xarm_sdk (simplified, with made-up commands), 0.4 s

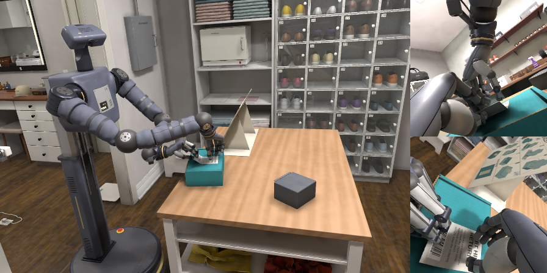R 636 -27 941, 2 -3 -100, 9 100 -3, 30, tips 15 24 124, 21 69 125, 4 69 125, -12 70 122, -28 72 109. L 560 -37 938, 84 11 -53, -51 -17 -85, 0, tips 15 -40 123, 23 -50 125, 7 -52 124, -10 -43 56, -22 -42 51. Base. Camera 957 -1265 1523, -25 90 -36, 97 24 -7
right.set_servo_cartesian([635.8, -27.4, 941.2, -178.4, 1.5, 175.1])
right.set_gripper_position(262)
right.move_thumb(15.2, 24.5, 124.5)
right.move_index(20.6, 68.8, 125.3)
right.move_middle(3.8, 69.3, 125.2)
right.move_ring(-12.3, 70.1, 121.7)
right.move_little(-27.5, 72.0, 109.3)
left.set_servo_cartesian([560.4, -36.8, 938.3, -121.8, -5.0, -79.8])
left.set_gripper_position(0)
left.move_thumb(15.0, -40.1, 123.2)
left.move_index(22.9, -50.3, 125.1)
left.move_middle(7.0, -52.0, 124.0)
left.move_ring(-10.4, -43.1, 55.7)
left.move_little(-22.0, -41.5, 50.9)
base.move(0.0, 0.0, 0.0)

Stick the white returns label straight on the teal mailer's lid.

right.set_servo_cartesian([635.0, -28.0, 924.7, -178.5, 1.6, 175.1])
right.set_gripper_position(260)
right.move_thumb(15.3, 24.7, 124.9)
right.move_index(20.6, 69.0, 125.4)
right.move_little(-27.3, 71.4, 109.0)
left.set_servo_cartesian([560.3, -37.0, 938.3, -121.8, -5.0, -79.8])
left.move_thumb(17.1, -48.5, 120.3)
left.move_index(21.1, -42.6, 122.0)
left.move_middle(6.1, -46.6, 121.0)
left.move_ring(-10.6, -43.3, 55.4)
left.move_little(-21.6, -41.5, 50.9)
